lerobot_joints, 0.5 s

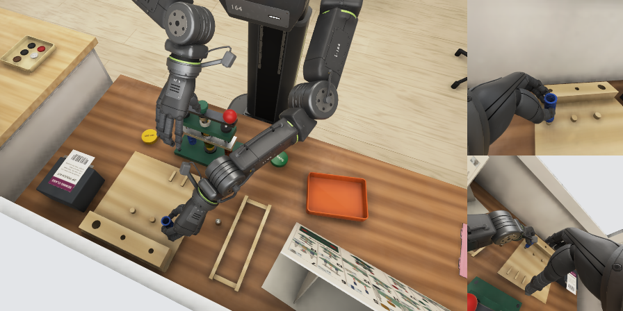R joints 119 14 -109 91 -99 69 -100, 568 16 283, 0 0 -100, 100 0 0, 81, tips 13 -10 103, 18 89 104, 3 90 105, -11 90 102, -24 88 86. L joints 59 9 -49 49 47 -39 53, 736 19 88, 14 -65 -74, -98 -21 0, 18, tips 12 -24 104, 20 -55 105, 5 -54 105, -8 -33 52, -17 -33 47. Torso joints 664. Base. Camera 850 268 798, -43 -22 -87, -41 91 -3
{"right_j1.pos": 118.8, "right_j2.pos": 13.9, "right_j3.pos": -109.4, "right_j4.pos": 90.8, "right_j5.pos": -98.9, "right_j6.pos": 69.0, "right_j7.pos": -100.1, "right_grip.pos": 100, "right_thumb_x.pos": 12.5, "right_thumb_y.pos": -10.3, "right_thumb_z.pos": 103.3, "right_index_x.pos": 17.7, "right_index_y.pos": 89.0, "right_index_z.pos": 104.3, "right_middle_x.pos": 3.3, "right_middle_y.pos": 89.6, "right_middle_z.pos": 105.3, "right_ring_x.pos": -10.6, "right_ring_y.pos": 89.9, "right_ring_z.pos": 102.2, "right_little_x.pos": -23.7, "right_little_y.pos": 87.8, "right_little_z.pos": 85.8, "left_j1.pos": 58.8, "left_j2.pos": 9.4, "left_j3.pos": -49.3, "left_j4.pos": 49.2, "left_j5.pos": 47.0, "left_j6.pos": -38.5, "left_j7.pos": 53.2, "left_grip.pos": 22, "left_thumb_x.pos": 12.4, "left_thumb_y.pos": -24.1, "left_thumb_z.pos": 103.9, "left_index_x.pos": 20.0, "left_index_y.pos": -55.4, "left_index_z.pos": 105.4, "left_middle_x.pos": 5.3, "left_middle_y.pos": -53.7, "left_middle_z.pos": 104.6, "left_ring_x.pos": -8.1, "left_ring_y.pos": -33.5, "left_ring_z.pos": 52.0, "left_little_x.pos": -17.3, "left_little_y.pos": -32.7, "left_little_z.pos": 47.1, "t1.pos": 664.5, "forward.pos": 0.0, "left.pos": 0.0, "turn_left.pos": 0.0}

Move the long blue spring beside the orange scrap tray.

{"right_j1.pos": 118.9, "right_j2.pos": 13.9, "right_j3.pos": -109.4, "right_j4.pos": 90.9, "right_j5.pos": -98.9, "right_j6.pos": 69.0, "right_j7.pos": -100.0, "right_grip.pos": 100, "right_thumb_x.pos": 12.5, "right_thumb_y.pos": -10.3, "right_thumb_z.pos": 103.3, "right_index_x.pos": 17.8, "right_index_y.pos": 89.0, "right_index_z.pos": 104.3, "right_middle_x.pos": 3.3, "right_middle_y.pos": 89.6, "right_middle_z.pos": 105.3, "right_ring_x.pos": -10.6, "right_ring_y.pos": 89.9, "right_ring_z.pos": 102.2, "right_little_x.pos": -23.7, "right_little_y.pos": 87.8, "right_little_z.pos": 85.8, "left_j1.pos": 53.8, "left_j2.pos": 25.0, "left_j3.pos": -45.3, "left_j4.pos": 71.0, "left_j5.pos": 49.8, "left_j6.pos": -47.6, "left_j7.pos": 56.1, "left_grip.pos": 4, "left_thumb_x.pos": 13.3, "left_thumb_y.pos": -31.8, "left_thumb_z.pos": 102.3, "left_index_x.pos": 19.3, "left_index_y.pos": -50.9, "left_index_z.pos": 104.2, "left_middle_x.pos": 5.2, "left_middle_y.pos": -50.9, "left_middle_z.pos": 103.8, "left_ring_x.pos": -8.1, "left_ring_y.pos": -33.4, "left_ring_z.pos": 49.0, "left_little_x.pos": -17.6, "left_little_y.pos": -33.8, "left_little_z.pos": 43.7, "t1.pos": 664.5, "forward.pos": 0.0, "left.pos": 0.2, "turn_left.pos": 0.0}
